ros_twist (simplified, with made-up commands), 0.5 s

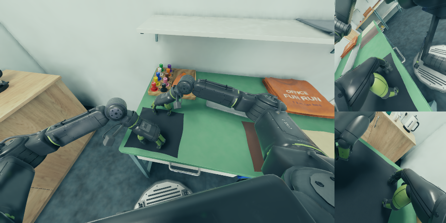R 486 -71 22, 0 1 -100, 42 91 1, 51, tips 15 14 124, 24 80 125, 6 80 125, -10 40 66, -22 39 60. L 319 9 22, 0 0 -100, 41 91 0, 50, tips 15 -14 124, 24 -79 125, 6 -80 126, -10 -40 66, -22 -39 60. Base. Head -12 50. Camera 98 -16 499, 63 -13 -77, -21 -98 0

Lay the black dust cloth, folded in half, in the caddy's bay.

right_twist: {linear: {x: 0.000, y: 0.000, z: -0.011}, angular: {x: 0.00, y: 0.00, z: 0.00}}
right_gripper: {position: 0.051}
right_thumb: {thumb_x: 0.000, thumb_y: 0.000, thumb_z: 0.000}
right_index: {index_x: 0.000, index_y: 0.000, index_z: 0.000}
right_middle: {middle_x: 0.000, middle_y: 0.000, middle_z: 0.000}
right_ring: {ring_x: 0.000, ring_y: 0.000, ring_z: 0.000}
right_little: {little_x: 0.000, little_y: 0.000, little_z: 0.000}
left_twist: {linear: {x: 0.001, y: 0.000, z: -0.008}, angular: {x: 0.00, y: 0.00, z: 0.00}}
left_gripper: {position: 0.051}
left_thumb: {thumb_x: 0.000, thumb_y: 0.000, thumb_z: 0.000}
left_index: {index_x: 0.000, index_y: 0.000, index_z: 0.000}
left_middle: {middle_x: 0.000, middle_y: 0.000, middle_z: 0.000}
left_ring: {ring_x: 0.000, ring_y: 0.000, ring_z: 0.000}
left_little: {little_x: 0.000, little_y: 0.000, little_z: 0.000}
cmd_vel: {linear: {x: 0.000, y: 0.000}, angular: {z: 0.000}}
head: {pan: 0.00, tilt: 0.00}
